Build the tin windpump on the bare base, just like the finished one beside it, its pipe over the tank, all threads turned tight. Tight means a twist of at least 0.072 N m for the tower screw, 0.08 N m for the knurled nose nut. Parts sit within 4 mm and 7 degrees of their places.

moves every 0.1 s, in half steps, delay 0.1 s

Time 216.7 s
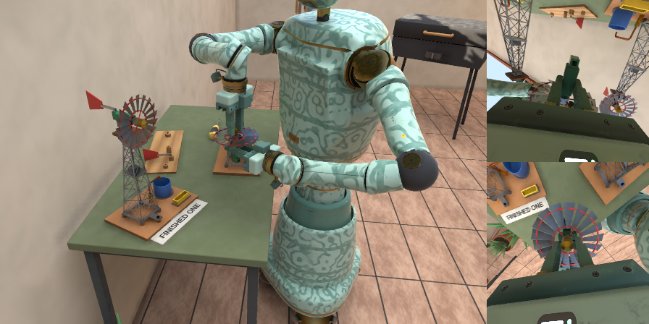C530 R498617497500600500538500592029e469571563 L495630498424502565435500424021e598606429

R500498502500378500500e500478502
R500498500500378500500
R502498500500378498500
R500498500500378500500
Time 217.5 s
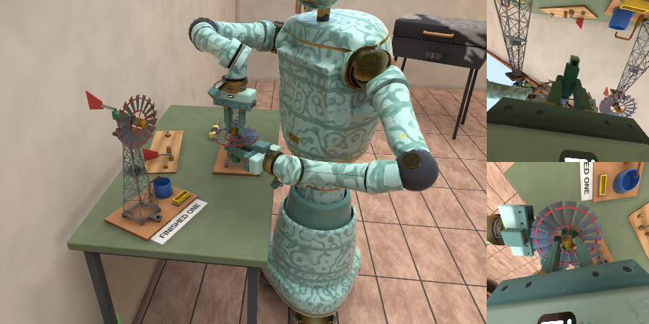C530 R498617497500600500402500518029e469561564 L495630498424502565435500424021e598606429

R502498500502378500500
R500498502502378500500
R500498502500378500500
R500498500500378500500
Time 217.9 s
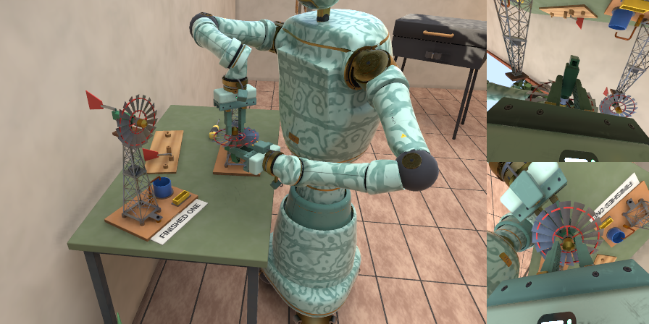C530 R498617497500600500424500435029e470557564 L495630498424502565435500424021e598606429

R500500500500378500500
R502498500500378500500
R502498502502378500500e502492502
R500498500502378500500
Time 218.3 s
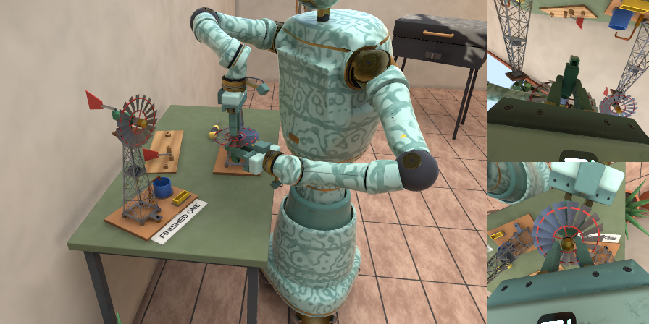C530 R498617497500600499502499400029e471554565 L495630498424502565435500424021e598606429

R500500500500376500500
R500500500500404500471
R502498502500452500500
hold
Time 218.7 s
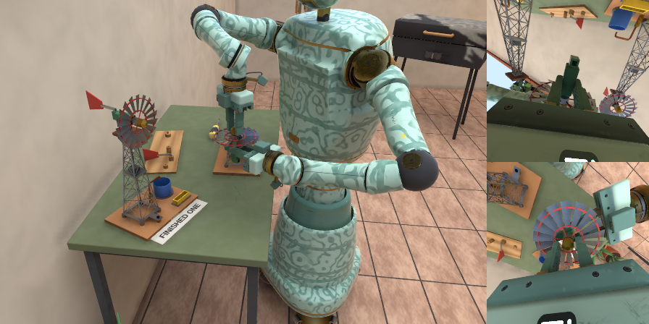C530 R498617497500600500570499429022e471553565 L495630498424502565435500424021e598606429

hold
R500498500500526500500
R500498500500574500500
R502500500500610500500
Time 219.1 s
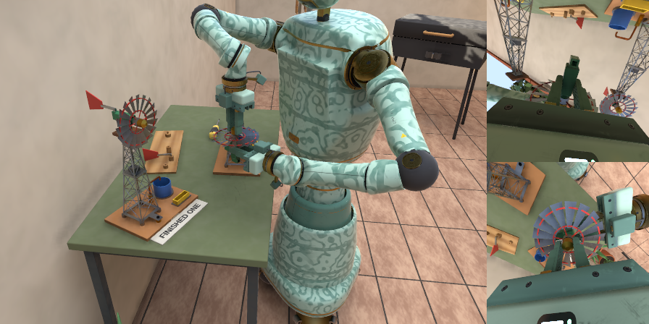C530 R498617497500600500561499421021e471553565 L495630498424502565435500424021e598606429

R502500500500622500500
R502500500498622500500e494518501
R500498500498622500500
R500498502498622500500
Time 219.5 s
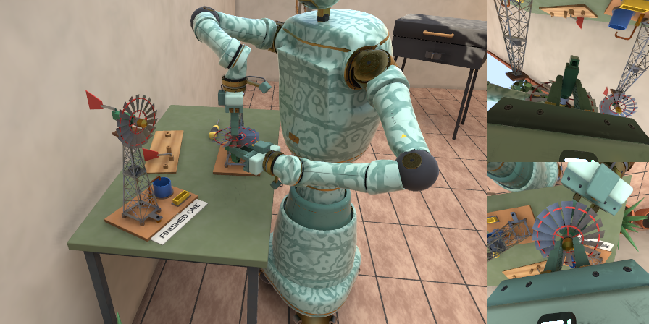C530 R498617497500600500479500402021e470556564 L495630498424502565435500424021e598606429

R500500502498622500500
R502500500500622502500
R502500500500622500500
R502500500498622502500e494524501
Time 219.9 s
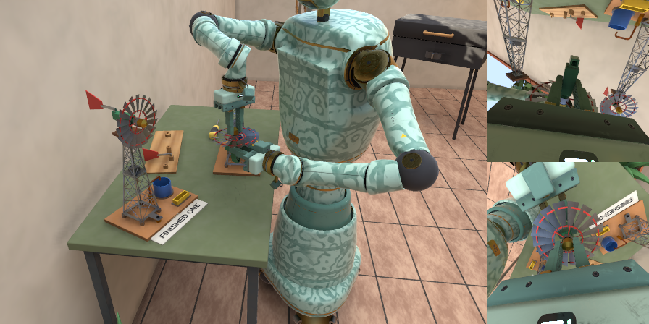C530 R498617497500600500411500455021e470559564 L495630498424502565435500424021e598606429

R500500502498622502500
R500500502500624500500
R500500500500624500500
R502500500500622502500
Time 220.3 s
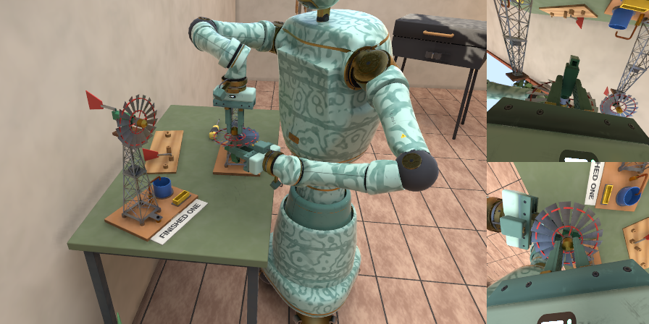C530 R498617497501600500409501541021e469564564 L495630498424502565435500424021e598607429

R502500502500622502500
R502500502500622500500
R502500502500622500500e501528492
R502500500500622500500
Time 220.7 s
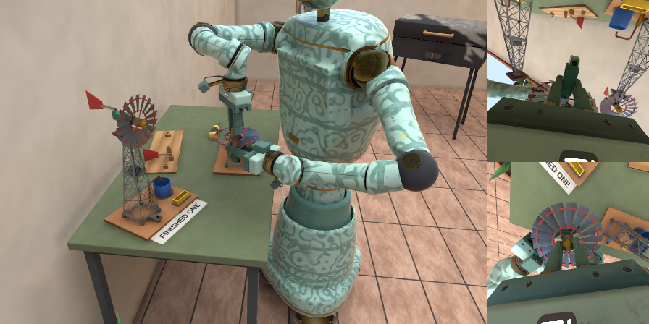C530 R498617497500600499475501597021e468568564 L495630498424502565435500424021e598606429

R502502500500622500500
R502502500500622500500
R502500502500622500500
R502500500500596500500
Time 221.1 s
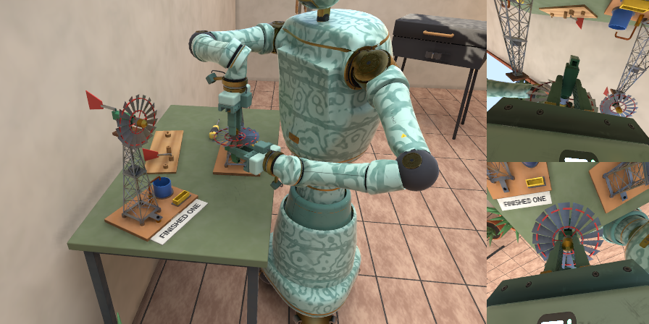C530 R498617497500600500559500581021e469574563 L495630498424502565435500424021e598606429

R502500500500550500500
hold
hold
hold
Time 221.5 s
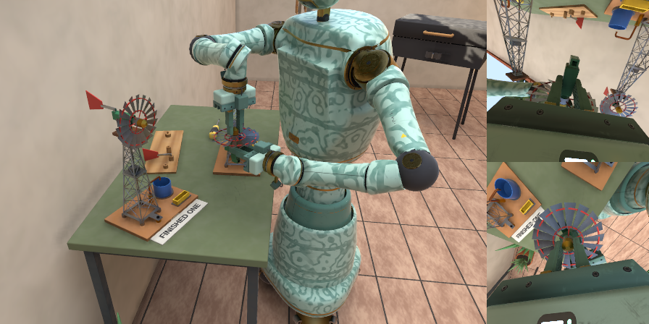C530 R498617497500600501582499557021e469575563 L495630498424502565435500424021e598606429

R502500500498498500510
R502500500498498500508e500510500
hold
hold
hold
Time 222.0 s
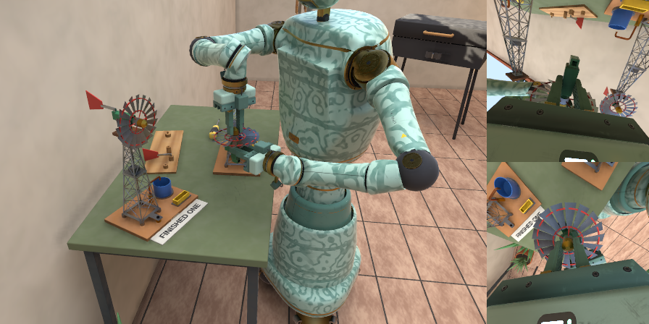C530 R498617497501600500582499558024e469576563 L495630498424502565435500424021e598606429

hold
R500500502500474500500
R500498502500428500500
R500498502500392500500
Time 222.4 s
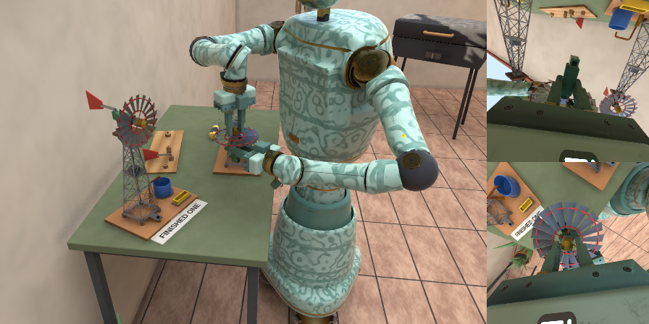C530 R498618497501600500573500568029e469575563 L495630498424502565435500424021e598606429

R500498500500378500500
R500498500500378500500
R500498500500378500500
R502498502500378500500e499480504
